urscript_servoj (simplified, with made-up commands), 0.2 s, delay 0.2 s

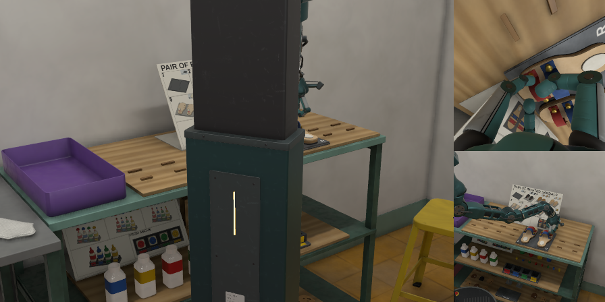R joints -17 59 39 -13 -59 -160, 702 164 65, 1 0 -100, -100 1 -1, 11, tips 0 3 151, 17 10 112, -17 10 113. Torso joints 585. Base. Camera -1228 -475 636, 86 40 -32, 42 -91 -1
servoj([-0.2921, 1.0265, 0.6841, -0.2258, -1.0374, -2.7958])
rq_move(235)
set_thumb([0.000, 0.003, 0.151])
set_index([0.017, 0.010, 0.112])
set_middle([-0.017, 0.010, 0.113])
set_torso([0.585])
set_base([0.000, 0.000, 0.0000])

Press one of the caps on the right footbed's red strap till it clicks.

servoj([-0.2983, 0.9737, 0.8658, -0.2093, -1.1514, -2.8266])
set_thumb([0.000, -0.005, 0.155])
set_base([0.000, 0.000, 0.0003])
